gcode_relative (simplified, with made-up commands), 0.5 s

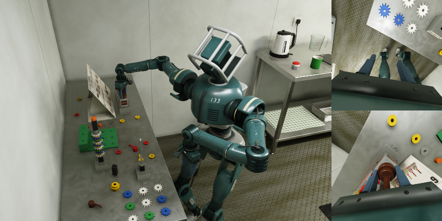R 110 -738 132, -1 0 -100, 92 40 -1, 46. L 343 102 191, 0 0 -100, -25 -97 0, 60. Base. Camera 1082 717 1157, -57 -60 -56, -72 69 0

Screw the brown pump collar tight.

T1 G91 G1 X-0.2 Y0.2 Z-0.5 A-0.2 B-0.7 C-58.9 S38.0
